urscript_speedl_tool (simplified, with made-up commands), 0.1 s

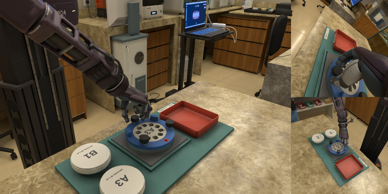R -31 360 580, -1 100 -1, 92 1 39, 33, tips 13 16 104, 20 62 105, 5 62 105, -8 34 53, -18 32 47. Base. Camera 427, 0 45 89, 100 0 0

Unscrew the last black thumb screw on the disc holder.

speedl(in_tool([-0.003, -0.002, 0.002, 0.00, 0.03, 1.80]), a=5)
rq_move(152)
set_thumb([-0.002, 0.011, 0.003])
set_index([0.000, 0.000, 0.000])
set_middle([0.000, 0.000, 0.000])
set_ring([0.001, -0.004, 0.009])
set_little([0.000, 0.000, 0.000])
set_base([0.000, 0.000, 0.00])
